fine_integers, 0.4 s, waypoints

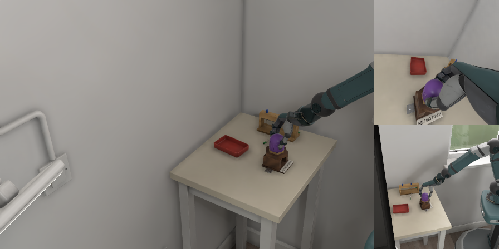R 581 64 97, 14 34 -93, 92 -39 0, 43, tips 15 18 124, 22 76 125, 3 76 125. Camera -292 991 923, 72 -46 -51, -57 -82 -5
58135,6424,9692,-24093,-15988,-4634,4269,1515,1819,12425,2165,7586,12524,324,7591,12510

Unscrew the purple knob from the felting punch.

58201,6487,9745,-23563,-17882,-3293,2756,1725,4677,11630,2058,5622,12040,393,6434,12221
